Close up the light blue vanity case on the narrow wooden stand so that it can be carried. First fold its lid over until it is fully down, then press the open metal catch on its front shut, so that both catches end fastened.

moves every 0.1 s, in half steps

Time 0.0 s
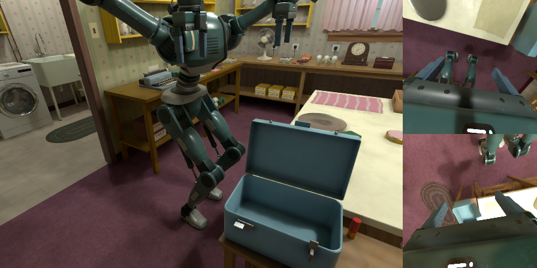C528 R492529432499600501555500583110e418475444 L575525471500600500444500417110e595482542

hold
R500506500 L500506500
R500520500e500518500 L500520500e500518500
R500536500e500536500 L500536500e500536500
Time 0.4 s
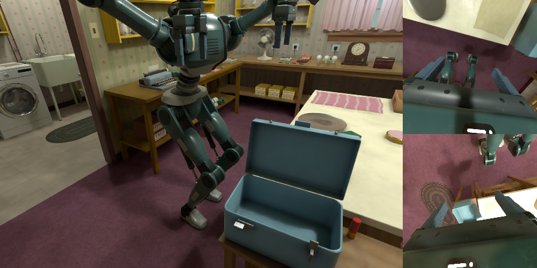C528 R492532432499600500555500583110e418477444 L575528471500600500444500417110e595483542

R500546500e500546500 L500546500e500546500
R500546500e500544500 L500546500e500546500
R500540500e500542500 L500540500e500542500
R500524500e501532503 L500526500e498530499
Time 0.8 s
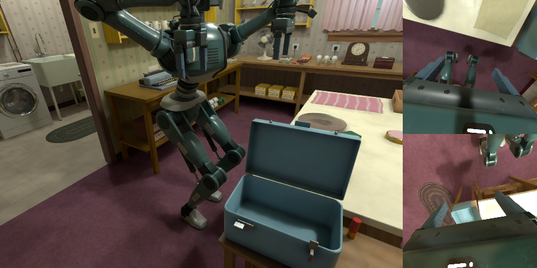C528 R492541432499600501555500583110e418486444 L575537471500600500444500417110e595493542

hold
hold
hold
hold
